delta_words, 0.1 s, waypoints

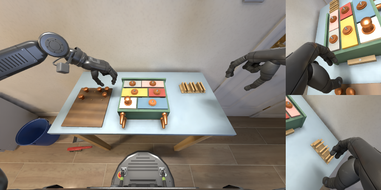R 344 240 248, 0 100 0, -33 0 94, 55, tips 15 12 125, 24 81 125, 6 82 125, -10 40 66, -22 39 59. L -176 339 332, 1 100 -1, -94 0 -35, 36, tips 16 -23 124, 24 -73 125, 6 -74 125, -10 -40 65, -21 -39 59. Base. Head 0 46. Camera 469, 0 80 60, 100 0 0

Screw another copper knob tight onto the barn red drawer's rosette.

R right 0 tipaway 0 open 1t500499500i500500500m500500500r500500500l500501500 L left 44 down 54 away 6 tipaway 0 open 2t500502500i500500500m500501500r499500501l500500500 B500500500 E501500
